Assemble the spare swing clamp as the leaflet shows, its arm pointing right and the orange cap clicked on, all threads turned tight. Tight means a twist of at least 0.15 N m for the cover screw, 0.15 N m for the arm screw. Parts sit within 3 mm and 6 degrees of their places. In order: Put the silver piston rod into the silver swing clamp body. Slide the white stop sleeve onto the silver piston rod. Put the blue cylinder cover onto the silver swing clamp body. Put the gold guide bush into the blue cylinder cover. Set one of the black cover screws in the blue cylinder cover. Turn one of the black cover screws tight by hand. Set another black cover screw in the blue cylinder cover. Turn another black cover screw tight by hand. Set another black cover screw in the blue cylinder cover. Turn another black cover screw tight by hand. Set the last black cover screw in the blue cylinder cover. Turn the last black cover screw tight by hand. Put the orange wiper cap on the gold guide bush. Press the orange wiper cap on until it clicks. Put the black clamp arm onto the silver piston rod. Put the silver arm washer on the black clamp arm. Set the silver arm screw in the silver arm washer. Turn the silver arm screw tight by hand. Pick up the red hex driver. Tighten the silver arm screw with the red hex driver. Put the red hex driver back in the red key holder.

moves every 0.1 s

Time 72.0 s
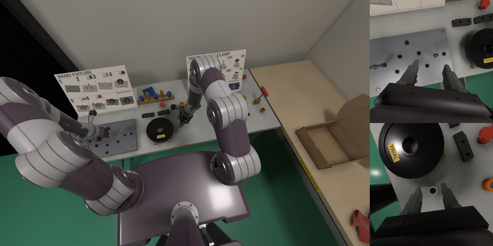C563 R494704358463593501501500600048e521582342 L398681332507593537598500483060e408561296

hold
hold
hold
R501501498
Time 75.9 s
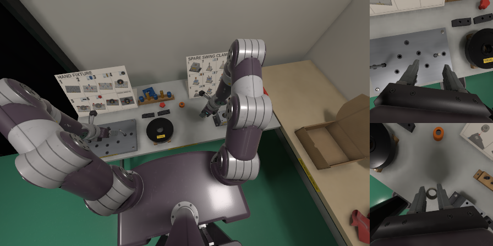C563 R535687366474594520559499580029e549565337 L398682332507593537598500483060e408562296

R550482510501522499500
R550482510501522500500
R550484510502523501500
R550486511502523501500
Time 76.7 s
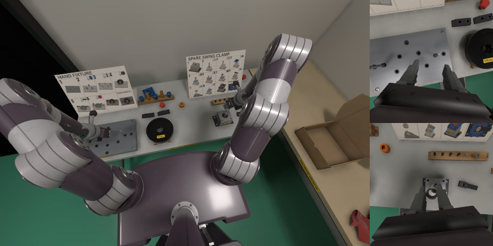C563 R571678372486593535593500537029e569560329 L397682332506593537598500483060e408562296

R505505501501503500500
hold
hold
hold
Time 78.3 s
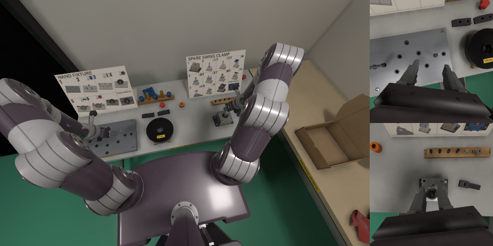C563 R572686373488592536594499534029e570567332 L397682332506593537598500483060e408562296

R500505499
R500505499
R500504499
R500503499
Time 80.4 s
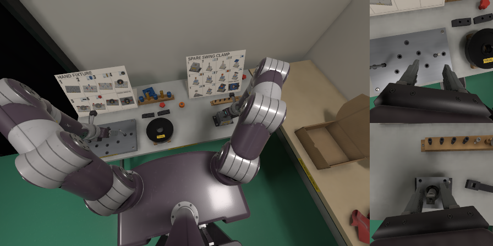C563 R572701373488593536594499535044e572581336 L397682332506593537598500483060e408562296

R500494499
R500489499
R500479499
R500471499
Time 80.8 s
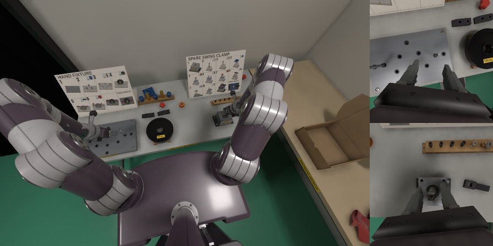C563 R572697372488593536594499535044e571577334 L397682332506593537598500483060e408562296

R500466499
R500468499
R500476499
R500485499
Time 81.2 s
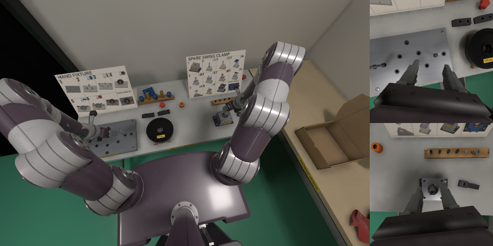C563 R572684373488593536594499535044e570565331 L397682332506593537598500483060e408562296

R500493499
R500497499
hold
hold
B502502500
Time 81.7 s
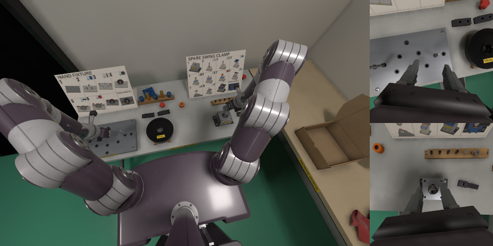C563 R572683373488593536594499535044e570564330 L397682332506593537598500483060e408562296

B509509500
B518520500
B527530500
B535538500
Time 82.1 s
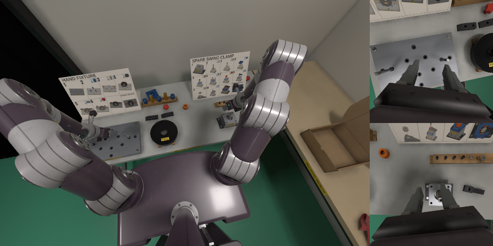C563 R571683373487592536594499535044e567564332 L396681333506593537598501483060e405562297

B540544500
B543547500
B542546500
B540544500
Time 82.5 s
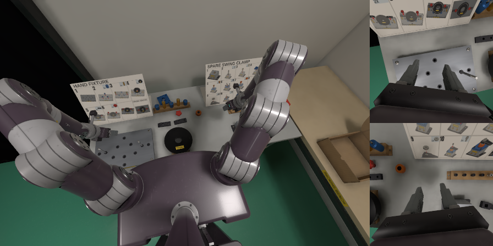C563 R573683372488593536594499535044e573564328 L398683332507593537598500483060e411562294

B536539500
B530532500
B521523501
B511513501
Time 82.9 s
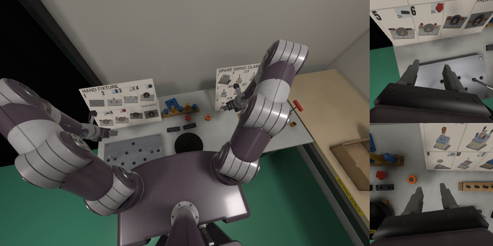C563 R573682372488593536594499535044e573564328 L398683331507593537598500483060e411562294

hold
hold
hold
hold
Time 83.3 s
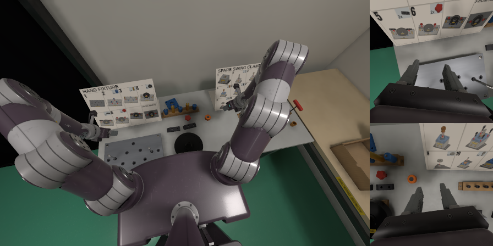C563 R572682373488592536594499535044e569564331 L397682332506593537598500483060e407562297

hold
hold
hold
hold
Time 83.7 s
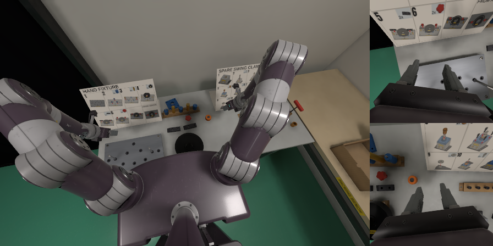C563 R573683372488593536594499535044e570564330 L398682332507593537598500483060e408562296

hold
hold
R494500502500498500510
R485500504499496499500
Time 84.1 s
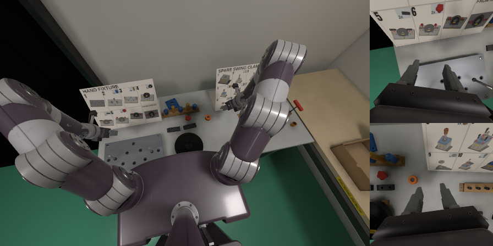C563 R571683373487593536593499536044e569564331 L397682332506593537598500483060e408562296

R473500508499492499500
R462501511499489499500
R454502514499486499500
R449502516499485499500
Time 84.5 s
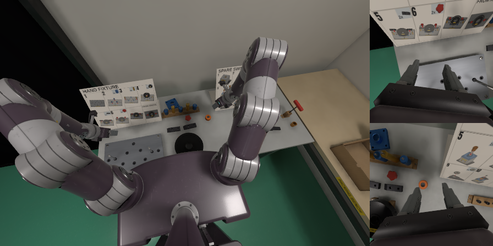C563 R557683378484593532587498549054e560565336 L397682332506593537598500483060e408562296

R447502516499484500500
R447501516499484500500
R447501517499484500500
R447502517499484501500
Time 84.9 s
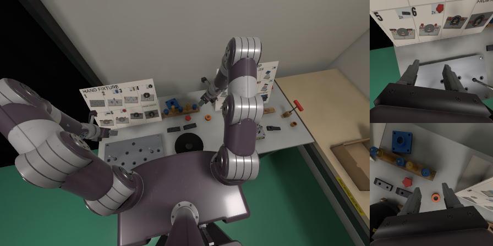C563 R532685387478594525572499570054e546567341 L398682332506593537598500483060e408562296

R448502517500484501500
R447501518500484501500
R447501518500484502500
R448502517501485502500
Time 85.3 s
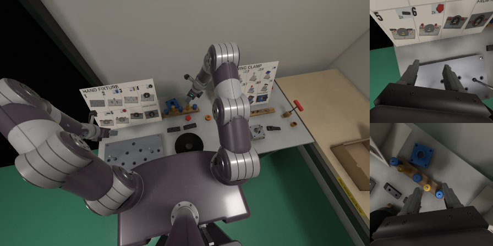C563 R510686394472594518554500584054e533573345 L398682332506593537598500483060e408562296

R448503517501485502500
R448506518501484502500
R450513517501485503500
R454520516502486503500
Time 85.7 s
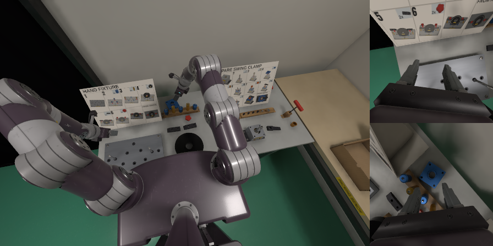C563 R488690402467594512534500594054e523585347 L398682332506593537598500483060e408562296

R463529512502489503500
R475534509501493502500
R487530504501496502500
R497520501
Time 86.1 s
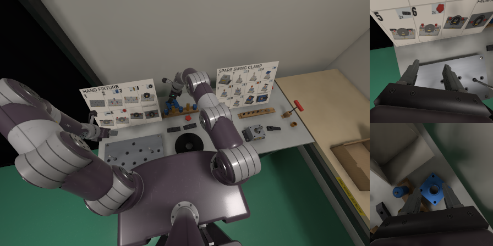C563 R479703405464593509524500597054e517605348 L398682332507593537598500483060e408562295

R501509500
R502503500
hold
hold
hold
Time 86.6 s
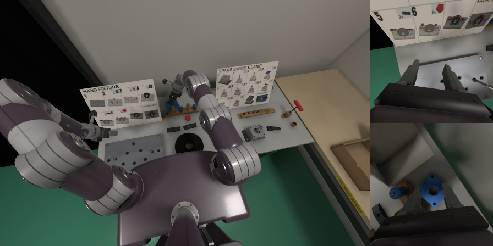C563 R479705406463593510525499597054e517608349 L398682332507593537598500483060e408562296

hold
R502499499
hold
hold
hold
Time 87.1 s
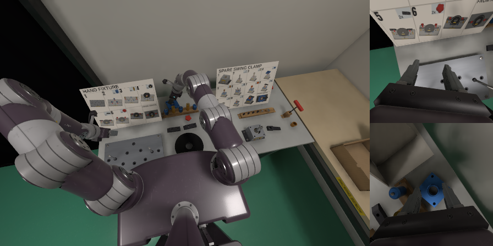C563 R479705406463593510525499597054e517608349 L398682332507593537598500483060e408562296

R501505499
R501512500
R502518500500501500500
R502518500
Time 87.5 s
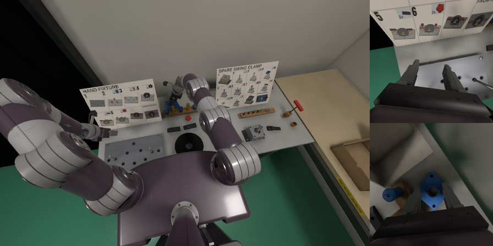C563 R479710406464593510525500597054e518613348 L398682332507593537598500483060e408562296

R501514499
R501508499
hold
hold
R501499499
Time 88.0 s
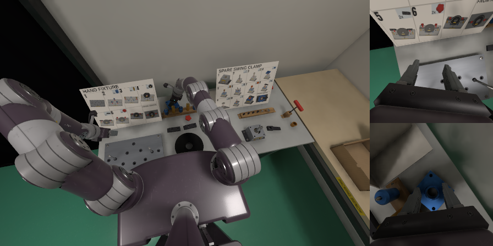C563 R479714406464593510526500597054e518618348 L398682332507593537598500483060e408562296

R501499499500500500460
R501499499500500500460
R501499499500500500464
hold
